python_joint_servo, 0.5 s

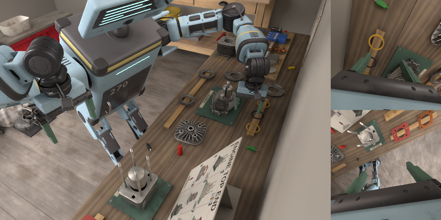R joints 14 110 52 124 -52 106 -128, 319 -343 345, 0 0 -100, 0 -100 0, 110. L joints 135 48 -116 97 -80 76 -21, 533 288 99, -1 1 -100, -92 -40 1, 82. Torso joints 391. Base. Camera 830 -496 800, -53 52 -67, 73 68 -5
right.servo_j([0.239, 1.927, 0.906, 2.166, -0.906, 1.849, -2.242])
right.gripper.move(0.110)
left.servo_j([2.349, 0.830, -2.021, 1.691, -1.398, 1.331, -0.364])
left.gripper.move(0.082)
torso.move(0.391)
base.move(0.000, 0.000, 0.000)

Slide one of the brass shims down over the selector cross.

right.servo_j([0.238, 1.925, 0.905, 2.168, -0.906, 1.848, -2.242])
left.servo_j([2.208, 0.718, -2.001, 1.473, -1.420, 1.261, -0.642])
